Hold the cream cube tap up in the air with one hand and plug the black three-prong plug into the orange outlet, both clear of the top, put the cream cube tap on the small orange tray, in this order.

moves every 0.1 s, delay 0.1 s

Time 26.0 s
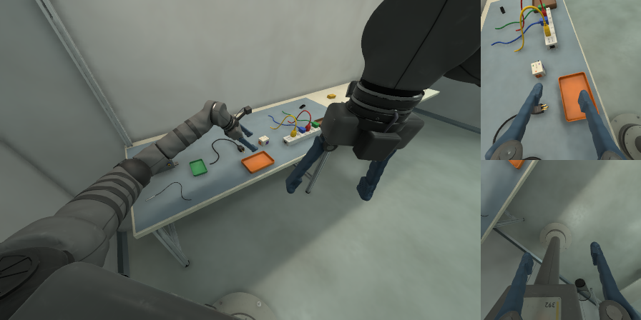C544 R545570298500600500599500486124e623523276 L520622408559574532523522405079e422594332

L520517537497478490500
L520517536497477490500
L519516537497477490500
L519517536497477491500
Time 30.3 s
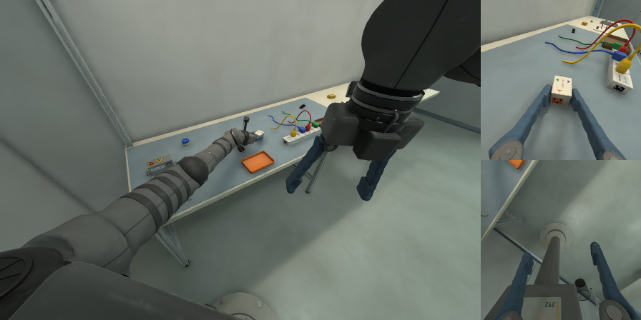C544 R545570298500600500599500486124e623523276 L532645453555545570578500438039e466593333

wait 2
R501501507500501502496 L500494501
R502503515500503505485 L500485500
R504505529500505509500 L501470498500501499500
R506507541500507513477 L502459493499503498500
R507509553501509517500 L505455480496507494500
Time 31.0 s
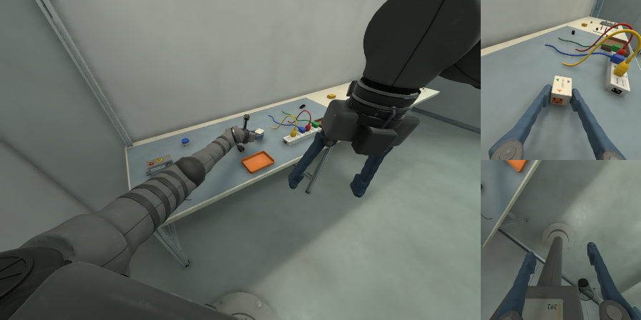C544 R545571302495600500599505484109e625526276 L533641453555545570578500438039e463595333

R509510561501511519489 L509458466493511491500
R509510565501512520500 L511463455491515487500
R509510566501512520489 L513465451490517486500
R510510566501512520500 L513467450490518486500
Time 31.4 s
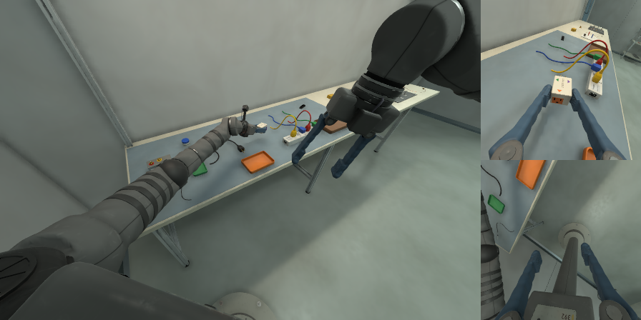C544 R548574321475597502593525473087e630537275 L535626445565545561572489431039e448598334

R510510566502512520492 L513466450490518486500
R509510567502512520500 L513466450490518485500
R509510567502512521496 L513465451490518485500
R509509567501512521500 L513465451490518485500
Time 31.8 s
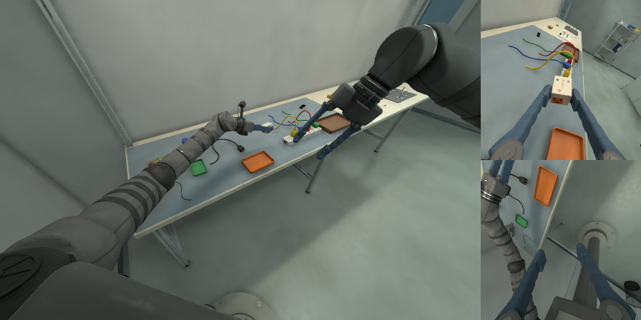C544 R552577343453588508580546461068e631548277 L539616428582539542554471421039e438600332

R510509567501512521500 L513465451490518485500
R509509567501512521500 L512465451491517485500
R509509566502512520500 L511465452491517485500
R508509563502512519500 L510467454491516486500
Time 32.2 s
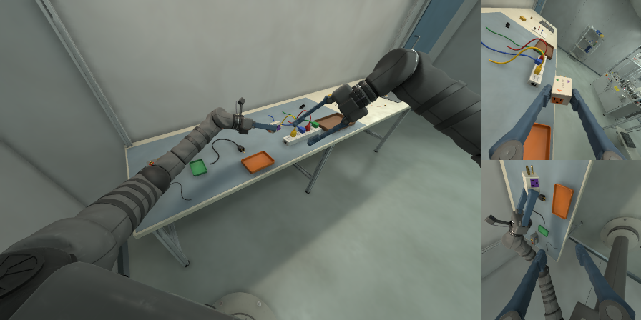C544 R556580366435574516561563452064e627558282 L543604411593529521533454417039e434602331

R508507557502511517500 L510469458491515487500e505508496
R506506545501509514500 L508475467493512490500
R504503532501507510500 L506483477495509493500
R501502518501504506500 L502490488498505496500
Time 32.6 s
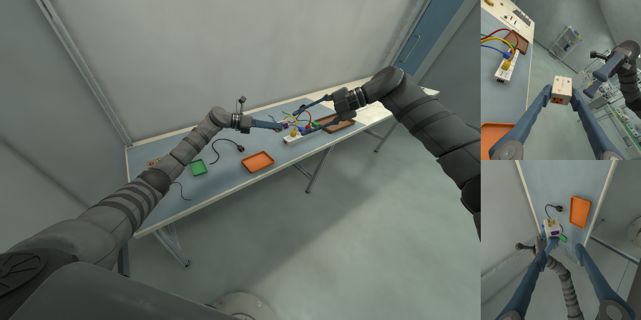C544 R559583385424560525541574447064e619564288 L546594397599516502511443419039e434604330

hold
hold
L500500500500500499500
L500500500
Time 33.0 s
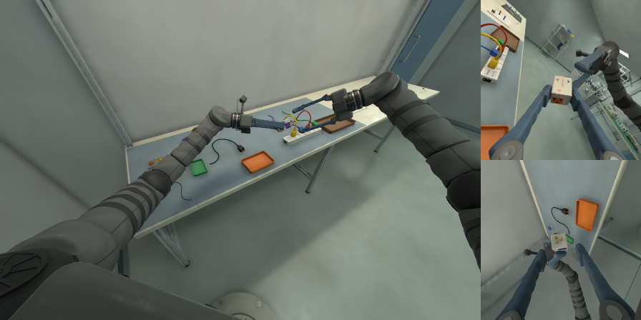C544 R560583390421555528535577446064e617566290 L546592394599513498506441420039e435605329

hold
R498501501
R494504502
R487508505
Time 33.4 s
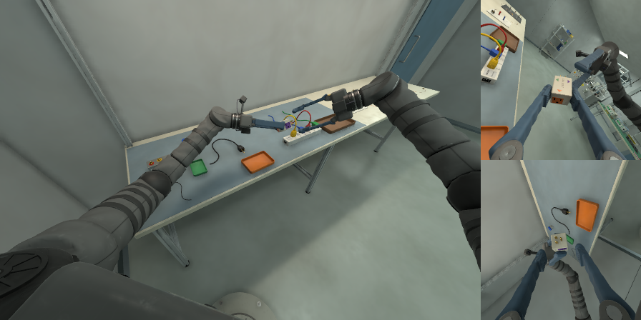C544 R559583390422555528535577446064e617566290 L546592394599512498506441420039e435605329

R480514507
R475517509
R471519509
R473517509
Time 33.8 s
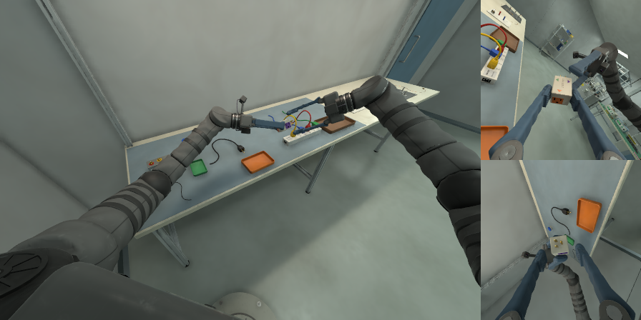C544 R554587392422555528535577446064e614568292 L546592394599512498506441420039e435605329

R478514507
R487510505
R493505502
hold
